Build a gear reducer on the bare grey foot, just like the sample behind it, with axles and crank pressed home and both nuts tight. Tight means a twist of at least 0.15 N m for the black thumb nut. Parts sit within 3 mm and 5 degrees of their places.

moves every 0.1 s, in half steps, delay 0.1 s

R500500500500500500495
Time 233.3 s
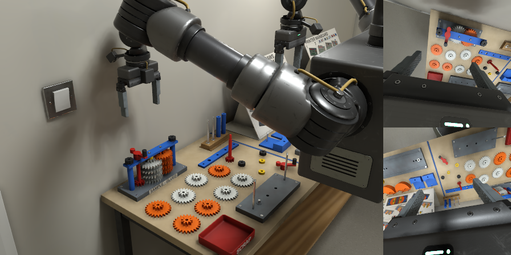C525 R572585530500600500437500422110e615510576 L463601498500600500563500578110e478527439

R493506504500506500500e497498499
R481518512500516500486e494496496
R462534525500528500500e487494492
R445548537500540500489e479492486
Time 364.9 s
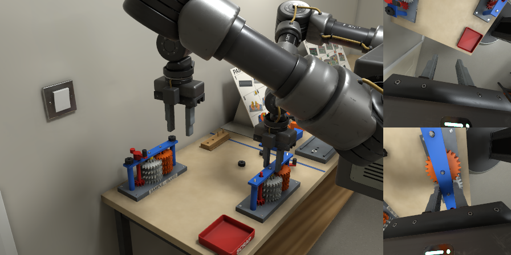C525 R557645489500600500578500437027e575549540 L492600457500600500588500452041e492515396

R500500500
hold
R500500500500500500515
R500500500500500500511
hold
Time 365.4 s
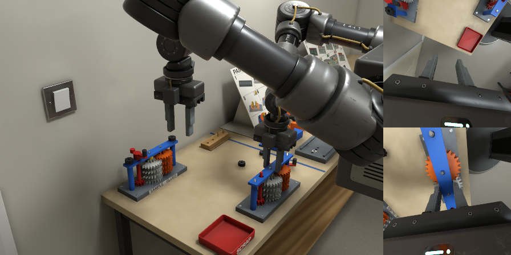C525 R557645489500600500578500437033e575549540 L492600457500600500588500452041e492515396

hold
R500490500
R500472500
R502456508
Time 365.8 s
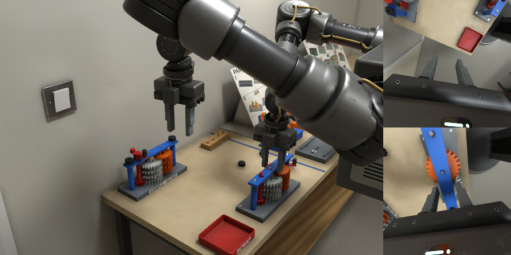C525 R557644488500600500578500437038e575549540 L492600457500600500588500452041e492515396

R504450518
R504466539e530466528
R504492566500502500500
R508514590
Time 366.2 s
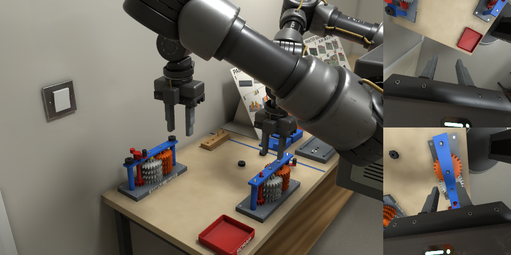C525 R557636494500600500578500437038e579542543 L492600456500600500588500452041e492515396

R512524608500504500500
R512526614
R512526614500504500500
R512526614e565516557
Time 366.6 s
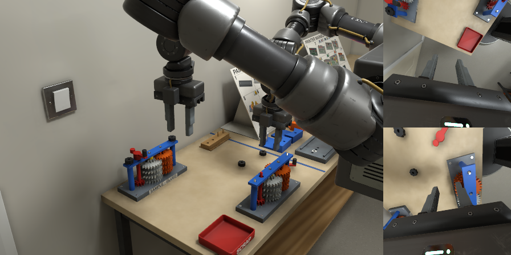C525 R559641515500600500576500435038e590544557 L492600457500600500588500452041e492515396

R512526614502504499500e565510552
R510526615
R512528616
R511534606500502500500
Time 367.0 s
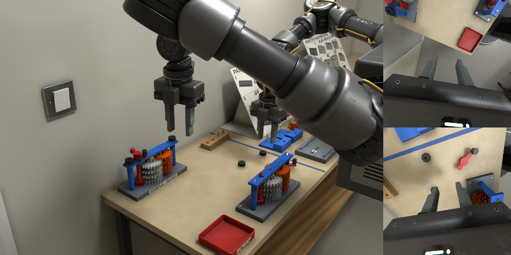C525 R561646538500600500575500434038e603548569 L492600457500600500588500452041e492515396

R509548592500504500500
R506556565
R503556537503502501500
R501542515
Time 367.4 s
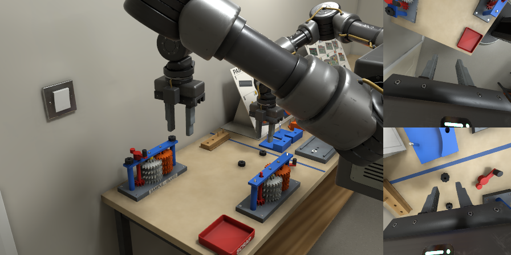C525 R563656554501600499574499432038e611554574 L492599457500600500588500452041e492515396

R499524503
R500508500
hold
hold
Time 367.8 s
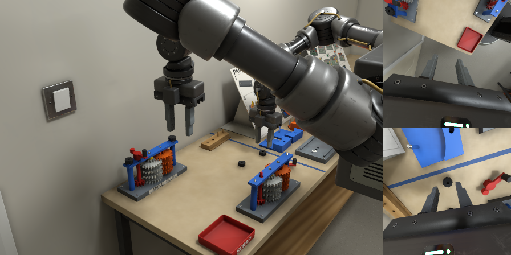C525 R562660555500600500574500432038e611559575 L492600457500600500588500452041e492515396

hold
R499516498
R499534498e491516497
R499546498
R500542500
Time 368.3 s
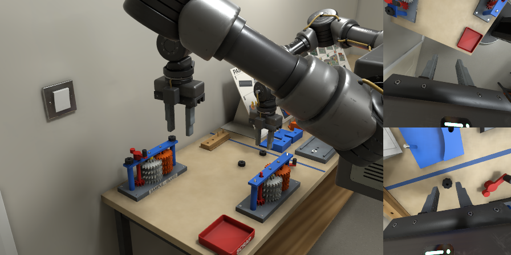C525 R562664555500600500573500432038e610561575 L492599457500600500588500452041e492515396

R500528500
R502512499500500500462
hold
R500500500
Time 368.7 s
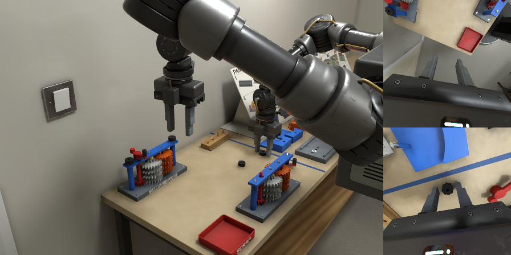C525 R562670555500600500573500432033e608564574 L492600457500600500588500452041e492515396

hold
R500496500
R500480500
R500458500
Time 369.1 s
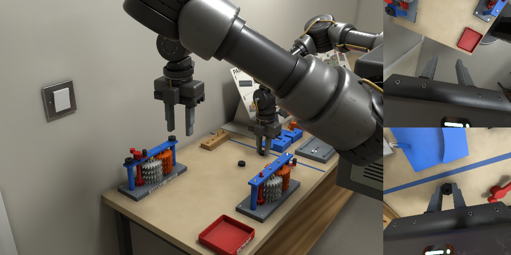C525 R562669555500600500573500432023e608564574 L492600457500600500588500452041e492515396

R500430500
R499408498
R499392498e519424500
R501388497500498500500e520418496
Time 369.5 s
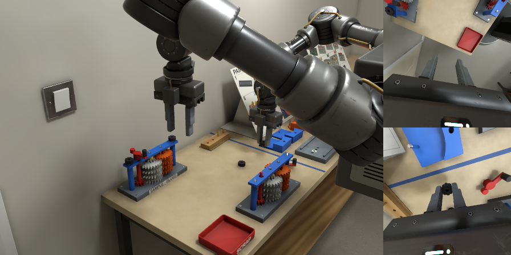C525 R562657555499600500573501432023e611556575 L492600457500600500588500452041e492515396

R499396492499488498500
R497412484499478498500
R494440475499462498500
R489462466500446500500
